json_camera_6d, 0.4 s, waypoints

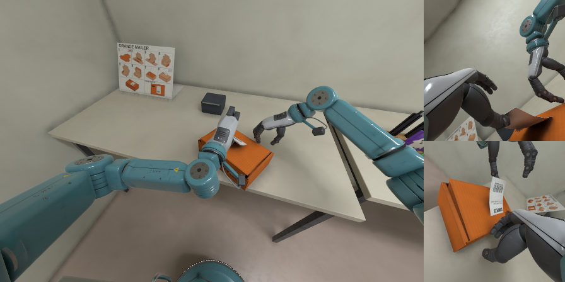R 215 0 563, -1 68 73, -96 -22 20, 38, tips 15 20 124, 21 72 125, 4 74 126. L 67 -47 469, 25 -18 95, -22 95 24, 65, tips 14 -4 124, 21 -84 125, 4 -84 126. Base. Head 5 47. Camera 502, 0 -68 -73
{"right": {"position": [0.215, 0.000, 0.563], "rotation": [-0.295, 0.700, -0.650, -0.956, -0.221, 0.195], "gripper": 0.038, "thumb": [0.015, 0.020, 0.124], "index": [0.021, 0.072, 0.125], "middle": [0.004, 0.074, 0.126]}, "left": {"position": [0.067, -0.047, 0.469], "rotation": [0.942, 0.273, -0.195, -0.225, 0.945, 0.238], "gripper": 0.065, "thumb": [0.014, -0.004, 0.124], "index": [0.021, -0.084, 0.125], "middle": [0.004, -0.084, 0.126]}, "base": [0.000, 0.000, 0.000], "head": [0.086, 0.819]}

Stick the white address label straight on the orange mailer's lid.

{"right": {"position": [0.216, -0.003, 0.559], "rotation": [-0.293, 0.698, -0.653, -0.956, -0.216, 0.199], "gripper": 0.038, "thumb": [0.015, 0.020, 0.124], "index": [0.020, 0.073, 0.125], "middle": [0.004, 0.074, 0.126]}, "left": {"position": [0.066, -0.047, 0.471], "rotation": [0.943, 0.271, -0.194, -0.223, 0.945, 0.237], "gripper": 0.062, "thumb": [0.015, -0.008, 0.124], "index": [0.021, -0.084, 0.125], "middle": [0.004, -0.084, 0.126]}, "base": [0.000, 0.000, 0.000], "head": [0.085, 0.819]}
